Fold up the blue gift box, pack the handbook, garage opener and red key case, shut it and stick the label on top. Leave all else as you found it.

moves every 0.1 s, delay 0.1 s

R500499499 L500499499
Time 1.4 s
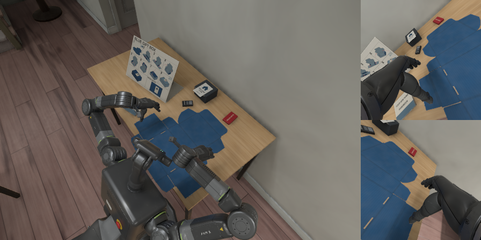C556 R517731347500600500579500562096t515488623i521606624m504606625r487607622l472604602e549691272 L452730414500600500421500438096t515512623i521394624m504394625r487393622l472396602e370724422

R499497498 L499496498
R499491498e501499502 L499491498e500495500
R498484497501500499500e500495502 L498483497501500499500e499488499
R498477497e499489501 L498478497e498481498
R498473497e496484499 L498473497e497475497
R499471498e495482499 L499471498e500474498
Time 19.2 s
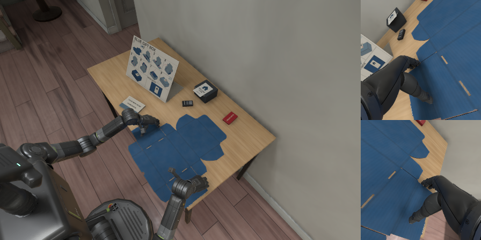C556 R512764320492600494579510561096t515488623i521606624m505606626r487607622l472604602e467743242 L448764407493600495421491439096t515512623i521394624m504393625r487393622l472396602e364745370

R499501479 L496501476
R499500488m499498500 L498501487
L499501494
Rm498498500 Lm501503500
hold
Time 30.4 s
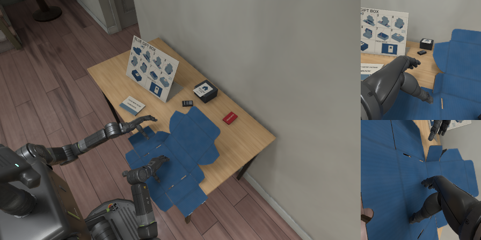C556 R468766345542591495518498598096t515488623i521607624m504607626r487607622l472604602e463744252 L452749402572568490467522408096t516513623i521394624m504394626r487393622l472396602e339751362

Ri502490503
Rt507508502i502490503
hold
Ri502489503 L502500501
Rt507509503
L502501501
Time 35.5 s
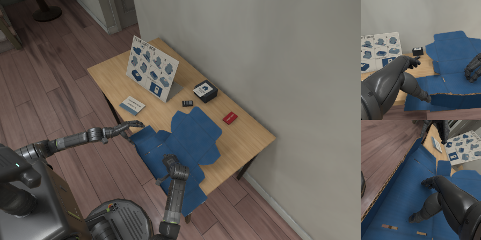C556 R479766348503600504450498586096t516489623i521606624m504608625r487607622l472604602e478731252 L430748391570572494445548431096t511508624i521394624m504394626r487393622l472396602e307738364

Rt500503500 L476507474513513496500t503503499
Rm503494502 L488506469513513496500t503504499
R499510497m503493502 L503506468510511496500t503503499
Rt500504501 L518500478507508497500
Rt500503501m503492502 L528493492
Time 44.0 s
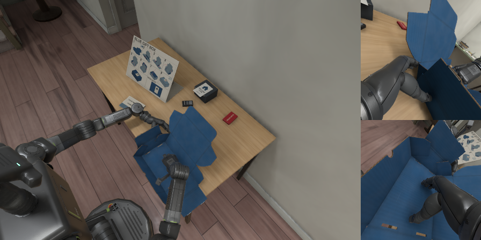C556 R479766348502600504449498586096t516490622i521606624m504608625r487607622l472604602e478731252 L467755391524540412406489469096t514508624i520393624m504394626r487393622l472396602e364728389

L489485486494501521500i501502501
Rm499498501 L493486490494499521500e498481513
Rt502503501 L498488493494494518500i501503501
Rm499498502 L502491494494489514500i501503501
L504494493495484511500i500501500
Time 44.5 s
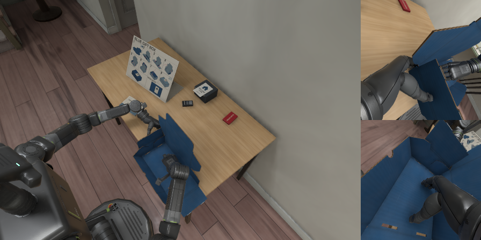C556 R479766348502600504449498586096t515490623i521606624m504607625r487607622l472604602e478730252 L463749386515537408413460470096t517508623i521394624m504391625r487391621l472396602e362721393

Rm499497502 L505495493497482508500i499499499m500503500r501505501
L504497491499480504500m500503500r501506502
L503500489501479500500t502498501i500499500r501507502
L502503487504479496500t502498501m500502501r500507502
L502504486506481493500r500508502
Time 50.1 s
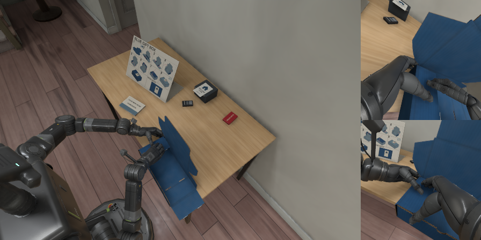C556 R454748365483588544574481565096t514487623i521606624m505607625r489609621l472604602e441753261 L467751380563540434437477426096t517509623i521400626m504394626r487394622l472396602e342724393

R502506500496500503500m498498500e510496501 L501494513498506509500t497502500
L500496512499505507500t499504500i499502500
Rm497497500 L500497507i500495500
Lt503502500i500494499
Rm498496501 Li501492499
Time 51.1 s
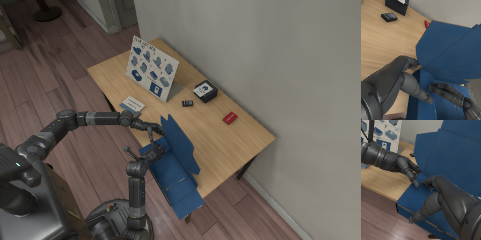C556 R455751365479590538576490565096t515488623i521606624m504608625r488607622l472604602e446751262 L466750385553545428434468432096t515512623i521395624m504394626r487394622l472396602e346718397

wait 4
Rt499503501m500496500
hold
Rt499504501
hold
L500499501501502501500t500495501i500508501m500505499r500505500l500504502
Rm501497501 L498499505502504501500t500490501i500514501m500511499r500511500l500508504
Rt499504501 L496499510504509503500t500488501i500514501m500511500r500511500l500508504
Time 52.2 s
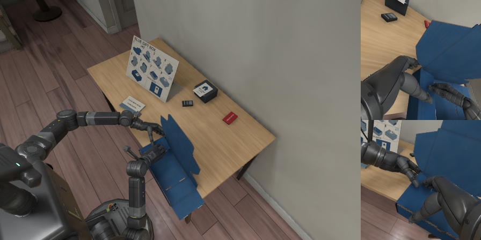C556 R455751365479590538576490565096t515488623i521606624m503606625r488607622l472604602e446751262 L466750386551545427434468433096t515509624i521400625m504397625r487397622l472398604e347718397

L493499517506514505500t500487500i500511500m500513500r500511500
L491498521508517506500t500488500i500511500m500513500r500511500l501506503
Rm500497501 L489499523509518504500t500488500i500511500m500512500r500511500l501510503
L487499523510517502500t500487500i500511500m500512500r500511500l500514502
Rm500498500 L484499525512517501500t500489500i500505500m500511500r500512500l500514501
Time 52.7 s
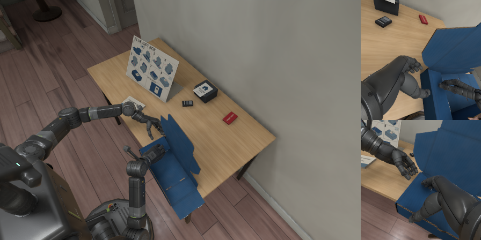C556 R455751365479590538576490565096t516489623i521606624m504606625r488607622l472604602e446751262 L462751394532556423423469445060t515492624i521418626m504415625r487413622l473409608e351715398

Rt498504501m500498500 L483499524513516500500t500497500i500505500m500505500r500505500l500509500
L485498518513515498500t500498500m500504500r500505500
L487497510513514496500t500501500i500502500m500500501
L487495504514514494500t501489499i500506499m500503500
L488494498515514492500t500499500i500501500m500501500
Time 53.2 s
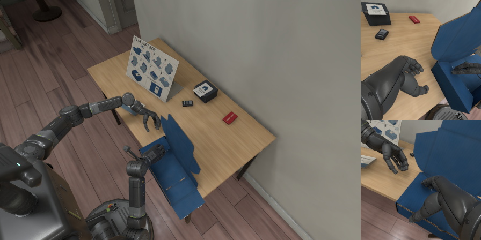C556 R455751365479590538576490565096t515489623i521606624m504606625r488607622l472604602e446751262 L453751404513572432409482464043t515483624i521426626m504425626r487425622l473423609e352712399

Rt499504500m500498501 L489493493515514491500t501493499i500504499m500503499
L490493491515514490500t500503500i500497500m500499500
L491493491515514491500m500499500
Rt499501500 L491493491514513491500e485496501
L491493491514513491500e485495501
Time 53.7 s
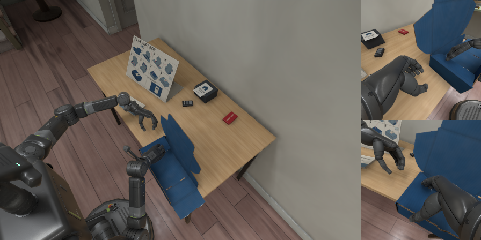C556 R455751365479590538576490565096t515492623i521606624m504607625r488607622l472604602e446751262 L448749402510585448402501482038t515479624i521427625m504426625r487425622l473423609e346712400

L491494491514513491500
L491494491513513491500
L492494491513513491500
L494494491513513491500
Rt500501500 L496495491514513492500
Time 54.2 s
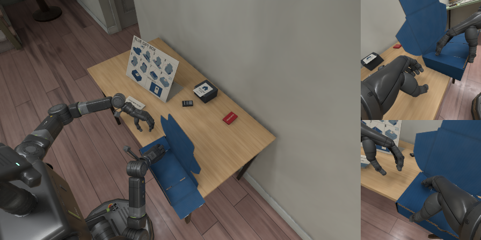C556 R455751365479590538576490565096t515491623i521606624m504607625r488607622l472604602e446751262 L444747399515593466402518506040t515480624i521426625m504426625r487425622l473423609e339710400

L498495492514514492500
L500496492513514492500
L502497492513515493500
Rm499497500 L504497491513515493500
L506497491514515493500
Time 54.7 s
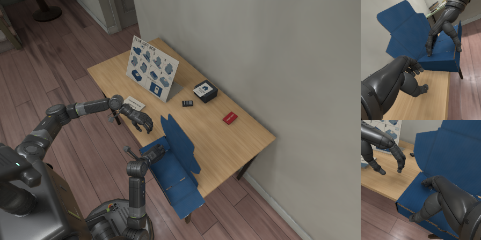C556 R455751365479590538575490565096t516491623i521606624m504607625r488607622l472604602e446751262 L444745396522596486411526537040t515480624i521426625m504426625r487425622l473423609e338711399

L507497491513514493500
L507497491513515493500
L507497491513515493500
L507497491513515493500
L507496491513515493500
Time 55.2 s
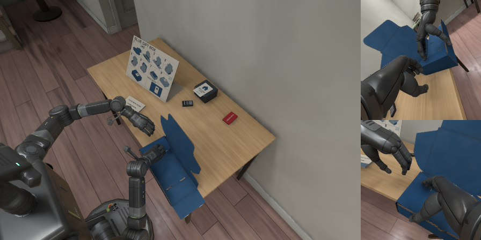C556 R455751365479590538575490565096t516491623i521606624m504606625r488607622l472604602e446751262 L447744393531595500425525561040t515480624i521426625m504426625r487425622l473423609e340712399

L507496491514515493500
L508497490513514493500
Rm500498500 L509499488512514494500
L509503488510511495500
Rm500498501 L510508487507507497500e508503499
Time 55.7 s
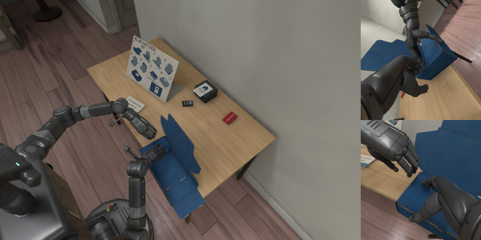C556 R455751365479590538575490565096t516491623i521606624m504606625r488607622l472604602e446751262 L452743389544589512447515584040t515480624i521426625m504426625r487425622l473423609e345714398

L509511488503503498500
L509510490
Rt498502501m500498501 L506507493
hold
L500501498
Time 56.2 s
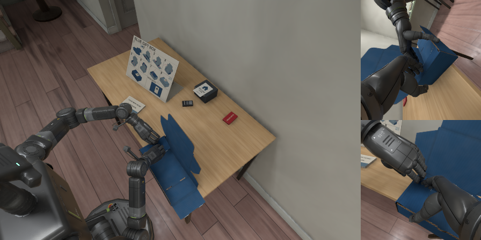C556 R455751365479590538575490565096t516490623i521606624m504606625r488607622l472604602e446751262 L456747385547587514452513587040t515480624i521426625m504426625r487425622l473423609e348716398

Rt499502500
Li500501500
hold
hold
Rm501499500
hold
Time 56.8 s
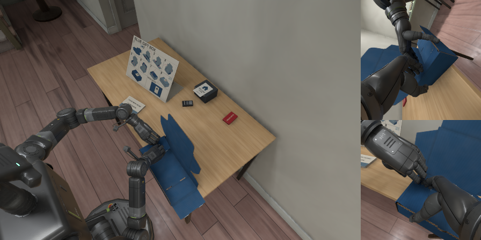C556 R454751365479590538575490565096t515491623i521606624m504606626r488607622l472604602e446751262 L456747384547587513451513586040t515481624i521425625m504426625r487425622l473423609e348716398

Rt500501500
hold
R500499499t500502500 Li501501501
Rt500501500m500498500
hold
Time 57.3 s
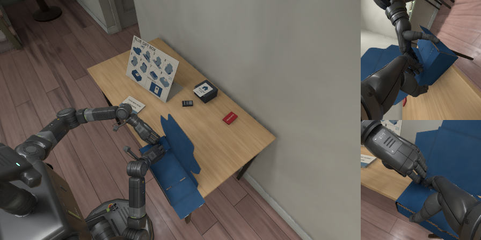C556 R454751365479590538575490565096t515491623i521606624m505606625r488607622l472604602e446751262 L456747384547587513451513586040t515481624i521426626m504426625r487425622l473423609e348716398

hold
Rt500508503i500491501m499496500r500495500l500497502 L501501498
R500498498t500507502i500486501m499491500r500490500l500493504 L503503497
R501495494i500485501m499488500r500488500l500491505e509498496 L505505495i500501499
R503491488500499500500t500503500i500488500m500488500r500488500l501491504e520495490 L507507494
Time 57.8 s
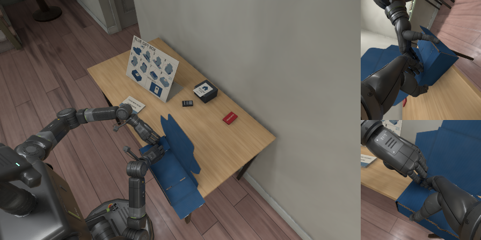C556 R454751364479590537575491565085t516495624i521593625m504597625r488598622l472598606e447751261 L456748383547587513451513586040t515481624i521426626m504426625r487425622l473423609e349716397

R507483478500497499500i500488500m500488500r500488500l501490504e535488482 L507508493
R511478469498494499500t499500500i500488500m500488500r500488500l500491502e545482476 L507509492501500501500
R518479468496489498500i500489500m500488500r500488500l500489501e545479475 L506508493
R523484472495484497500i500495500m500488500r500488500l500489500 L505507494502499501500
R523488479495483496500i500496500m500495500r500495500l500496500 L503505496502499502500
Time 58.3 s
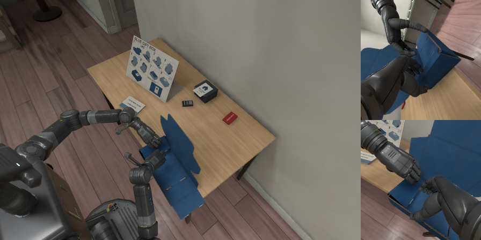C556 R460744352477592532568491573068t515495624i521577625m504581625r488581622l473583609e462745253 L459751381547587514451512586040t515481624i521426625m504426625r487425622l473423609e351718397

R520491484495484496500m500495500r500496500l500495500 L502505497502499502500
R516495488496484495500t501520501i500491498m500497499l500497500 L502506497503499502500
R514498491496483494500t500503500i500499500m500498500l500499500 L502507498504499503500
R512500495497481492500t500505500l500499500 L501507498504499503500
R510502498497480491500t500504499i500504501 L501506498504499503500
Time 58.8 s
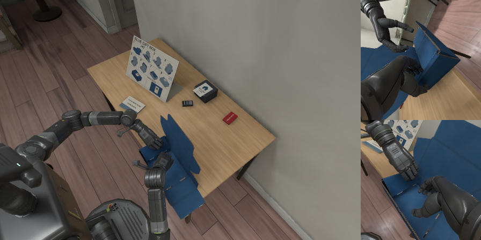C556 R469741346478596519543492590053t515505625i521571625m504574625r488575622l472578609e473737246 L460754380543588518450507586040t515481624i521426625m504426625r487425622l473423609e353718396

R508504500497479490500t500511500 L500505498504499503500
R507505502497480490500t500512500 L500505499503499503500
R506505503497481491500t500506500i500498500m500498500 L500505499503499503500
R505505503498482491500t501523496i499488497m500494498 L500505499503499503500i501502501
R506504504498481490500t500503500i500501500m500501500 L500505499504500503500
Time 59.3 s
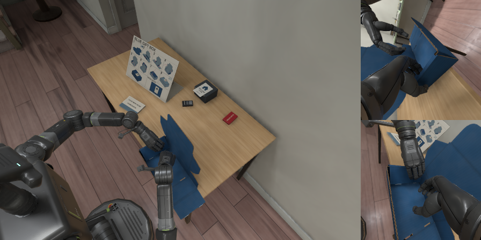C556 R473744346491599508506493600037t515519624i521570625m504572625r488575622l472577609e480729247 L461756379538589524448500585040t515481624i521426625m504426625r487425622l473423609e356718396

R506506504498481490500t500501500m500502500 L500505499504499503500
R506509504498482491500 L500504499504499503500
R504515503498484493500 L500503499503499503500
R503525502499490495500 L500504498503499503500
R501534500499495497500 L500505499503499502500i500501499
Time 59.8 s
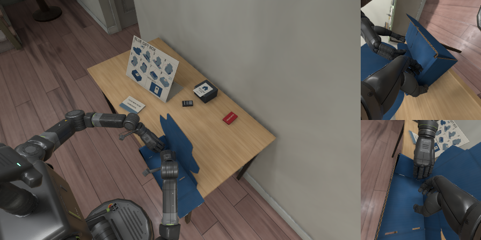C556 R476749348502600504479497598039t515520624i521574625m504574625r488575622l472577609e482726250 L461758379534590528447493584040t515481624i522427626m504426625r487425622l473423609e358718396

R500536499 L500504499503499502500
R500532499 L500504499503500503500
R499526499 L500504498503500503500
R499520499 L500504498503499503500
R499514500 L500503499503499502500i499500500
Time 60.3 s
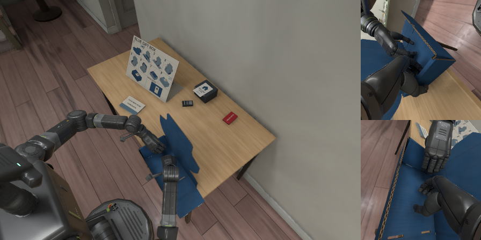C556 R477765348504600503477498597040t515519624i521574625m504574625r488575622l472577609e478732248 L461761379529590534446486583040t515481624i521427625m504426625r487425622l473423609e360718395

R500513499 L500502499
R500514498
Lt500499500i501500500
Rt500502501
hold
Rt500503501 Lt500498500
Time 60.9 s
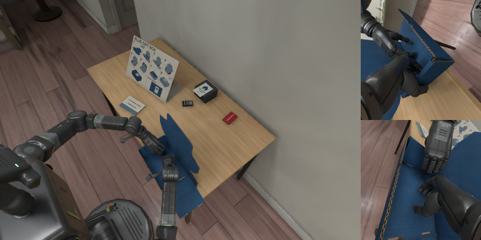C556 R476765349505600503477498597041t515518624i521574625m504574625r488575622l472577609e478732249 L461762379528589535446485583041t515481624i521426625m504426625r487425622l473423609e361718395

L501500501t500500501i500499500m500505500r500506500l500504500
L501500502501500501500
Rt501503501i500499500 L501501502m500505500r500506500l500504500
L500501503502499502500t500497499m500501500l500504500
Rt501504501 L500501504502498502500t501490498i500504500m500502499
R501514498 L500501504503498502500
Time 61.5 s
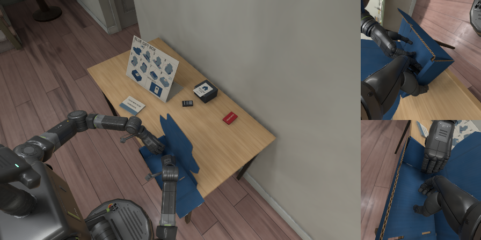C556 R476765349505600502477499597040t515519625i521574625m504574625r488575622l472577609e478731249 L460762379527589537446482582038t515480625i521424625m504429626r487432622l473429609e362718395

L499501504503499502500l500501500
Ri500501500 L499501504503499502500t500495499i500505499m500503499r500501500l500502500
Rt500504500 L499501504502499502500t500495499i500506499m500504499
L500499503t500495499r500502500
Rt500504499 L500498503499500500500m500503500l500501500
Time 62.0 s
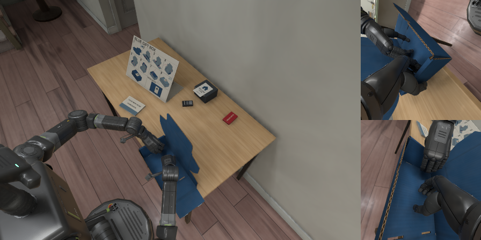C556 R477765349505600502477499597040t515519625i521574625m504574625r488575622l472577609e478731249 L459762381523588541445478580027t516471623i521427625m504431625r487433622l472431609e362717396

L500497503499501499500t500496500i499505500m500503500l500501500
L499497504499501498500t500495499i499505499m500504499r500501500l500502500
L499496504499501498500t500494499i499507499m500506499r500502500
L500496504t500493498i500509498m500507498l500502500
Ri500499500 L500497503499501499500t500493498
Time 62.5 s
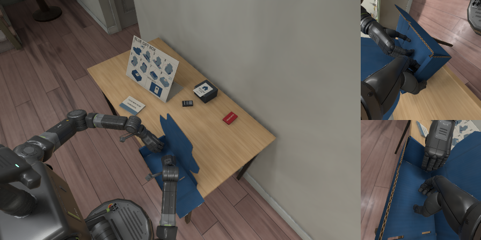C556 R477765348505600502477499597040t515519624i521575625m504574625r488575622l472577609e478732249 L459761382525588539445480581023t516467623i521428625m504431625r487435622l472433609e361717396

L500498503t500492498i500510498m500508498r500502500l500502500
Rt500505500 Lt499491498i500510498
Lt499490497i500511498m501509498
Lt500489496i500512497m501509497r500502499l500501500
Lt500487496i499513497m501510497l500502500
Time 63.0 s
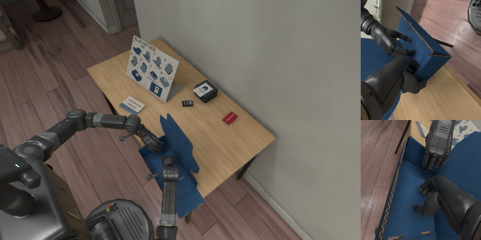C556 R477765348505600503477499597040t515519624i521574625m504574625r488575622l472577609e478732249 L459761382527589538446481582019t516466623i521430625m504433626r487437622l472435609e360717396

Lt500486495r500502499
Rt499505500 Lt500488496i499510498m500508497r500501500
Lt500496498i500503499m500502499l500499500
Rt499506500i500499500 Lt500502500i501498500m500498500r500499500
Rt499506501 Lt500503500i501497500m500497500r500498500l500497500
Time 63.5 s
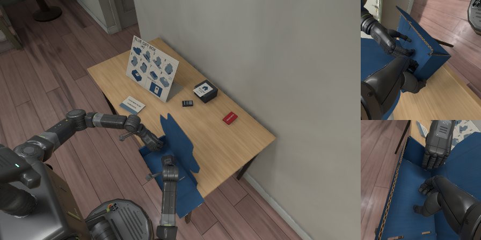C556 R477765349505600502477499597040t515519624i521574625m504574625r488575622l472577609e478732249 L459761382527589538446481582015t516464622i521433625m504435625r487438622l472437609e360717396

hold
hold
L501502500500499501500
Ri500501500 L502504498501498502500
L503507497503498504500
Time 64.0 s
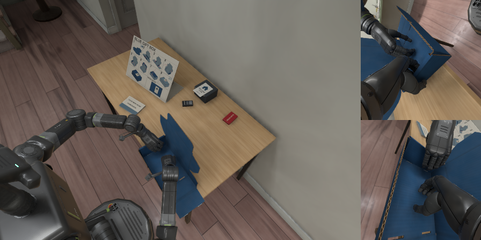C556 R477765348505600502477499597039t515519625i521573625m504574625r488575622l472577609e478731249 L459760382526589539445481581021t516467622i522429625m504432625r487436622l472434609e360717396

L503506497m500501500
Rt500506499
hold
Lt501497500
hold
Lt500495499i499504499m500503499
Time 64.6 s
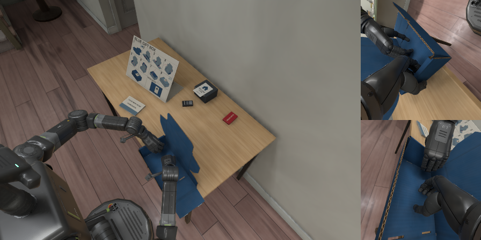C556 R477765348505600502477499597040t515519624i521574625m504574625r488575622l472577609e478731249 L459762381523588541445477580023t516469623i521429625m504432625r487436622l472434609e362717396

Lt501483495i499510498m500506498
Lt502473489i499516496m500509497
Ri500499500 L501499501499500499500t503472487
L501498501t503470485i500515495m501508497
L501496500498501498500t504468483i500516494m501508496
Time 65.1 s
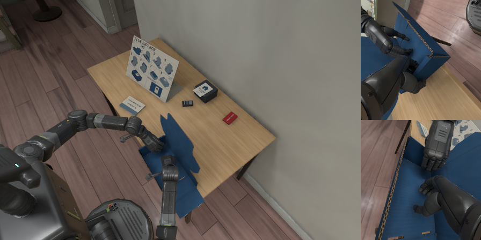C556 R477765349505600502477499597040t515519624i521574625m504574625r488575622l472577609e478731249 L459762382523588541444477580012t516463622i521435624m504437624r487436622l472434609e362717396

L502495499i499516494m501509496
Rt500508499 L502494498498502498500t504470484i499515495m500509497
Ri500501500 Lt504470483i499517494m500511497r500504500l500504500
L503494497499501498500t504469482r500505500l500505500
L503494497t504468482i499519493m500513496r500505500l500505500
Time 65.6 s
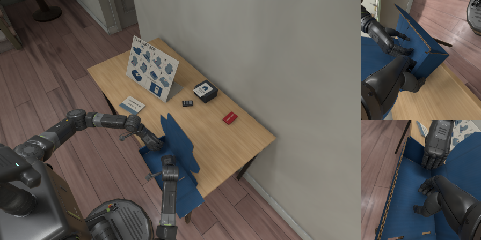C556 R477765349505600502477499597040t515518624i521574625m504574625r488575622l472577609e478731249 L458762383525589538446480582004t516458621i521439624m504440624r487438622l472436609e360717396

Rt500509500 Lt504467481m500513495r500504500l501503500
Ri500501501
Lt505466480i500519492r501507497l500501500
hold
hold
L503495499500501498500
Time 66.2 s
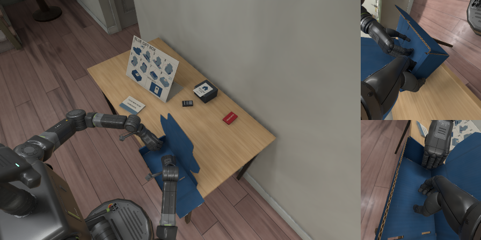C556 R477765349505600502477499597040t515519625i521574626m504574625r488575622l472577609e478731249 L458762383526589538446481582004t516459622i519440624m503441625r487442621l472440610e360717396

Rt499509499 L503496499499501495500
L502499499498503491500
L502502500497505487500
Ri500501500 L502505500497507485500
Rt500509499 L502508500497507484500
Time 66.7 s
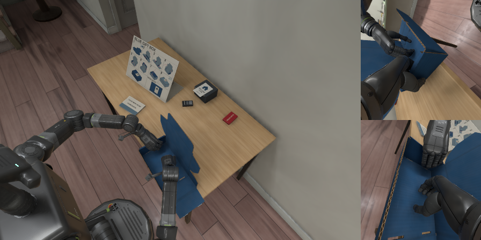C556 R477765348505600503477499597040t515519625i521574626m504574625r488575622l472577609e478732249 L458762383536587535448488584003t516459622i519441624m503441625r487442621l472440610e355718396

L503511500497507485500
Ri500500499 L503513501497507485500
L504514501498505488500
L504515502499504492500
Rt502508499 L503516502499504494500
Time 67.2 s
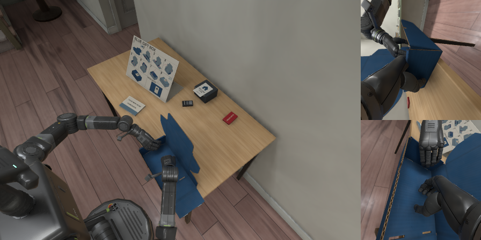C556 R476765348505600503477499597038t513521624i521574625m504574625r488575622l472577609e478732249 L459762383558577527455503589003t517461622i519443623m504443624r487444621l472440610e346722394

Rt502507499
Rt502506500i500500501 L503516502
Rt503505500
L503516502500504495500
Rt503505500
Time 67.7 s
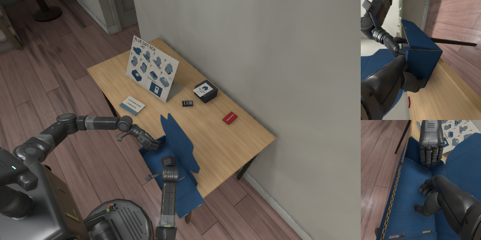C556 R477765348505600503477499597037t514521624i521574625m504574625r488575622l472577609e478732249 L459762383558577527455503589003t517461622i519443623m504444624r487444621l472440610e347722394

hold
Rt503505500i501501500 Lt502476489i501510496m501505497r500502499
Lt500496499i500502500m500501500r500501500
Rt503504500 Lt500501500i500499500m500499500r500499500l500499500
Ri500502500 Lt500501500i499498500m499498500r500498500l500498500
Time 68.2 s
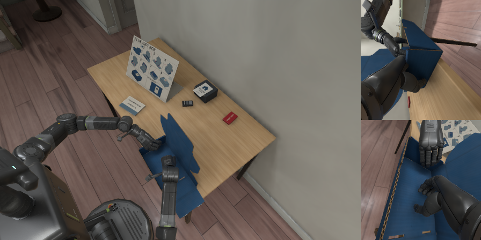C556 R477765348505600503477498597038t515521624i522573625m504574625r488575622l472577609e478732249 L459763382559577526455504589006t517464623i520443623m504443624r487444621l472440610e347722394

Lt500500499i499497500m500497500r500497500l500497500
Rt503504501 Lt500500499i500497500m500497500r500497500l500497500
Lt499507500i500491501m500491501r500490500l500491500
Rt503503501 Lt499515501i501484502m500486501r500489500l499486500
Ri500499500 Lt498516501r500488501l500488500
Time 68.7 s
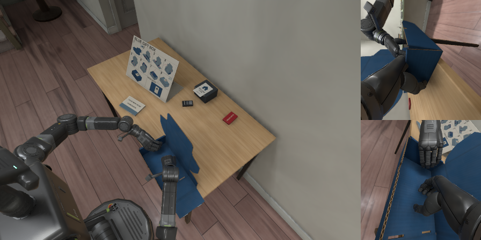C556 R477765348505600503477499597039t515521625i521575625m504574625r488575622l472577609e478731249 L460763382560576524457506590019t516470623i520436624m503436625r487436621l472433610e347723394

Rt502503500 Lt499509501i501493501m500493500r500492501
Lt499502500i501500500
Rt502502500 Li501501500
Lr500499500
hold
R499509500
R499497501 Lm501499500
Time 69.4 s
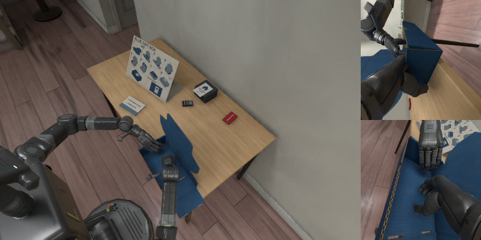C556 R477765348505600503477499597039t515520624i521574625m504574625r488575622l472577609e478731249 L460763382560576524457506590040t515481624i521426625m503427625r487426622l472424610e347723394

R501486499501503502500 L500507504501502499500
R507479490502508504500t502501500 L499489503498502503500e501490506
R515481478501513507500t499498500 L498468501496502506500
R521488468500517509500 L498448498493501509500
R523492463500518509500t498498500 L497447493492499511500
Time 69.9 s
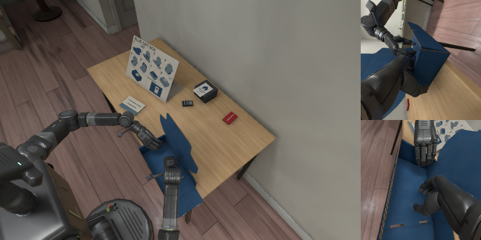C556 R480759343499600503489497599037t517521625i521574625m504574625r488575622l472577609e479731245 L459756383555581519458507590040t515481624i521426625m504426625r487426622l472424610e348719396

R523495461500518509500 L500460488492495512500
R522495463500518509500t499499500 L505476483492492513500
R521496468499517509500 L511491479492488513500
R519497473500516508500 L514499476492486513500
R518497477501515508500 L515502474492485513500
